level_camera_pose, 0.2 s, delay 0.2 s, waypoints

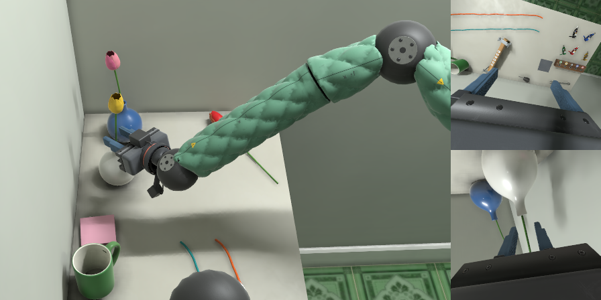R -198 1118 1056, -70 26 67, -69 -1 -72, 35. L 10 848 355, 0 100 0, 7 0 -100, 110. Camera 1260, 3 74 68, 100 -4 0
R451780514430526567431499428035 L503712339500600500507500400110

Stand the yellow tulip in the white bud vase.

R452779513431526567430499428035
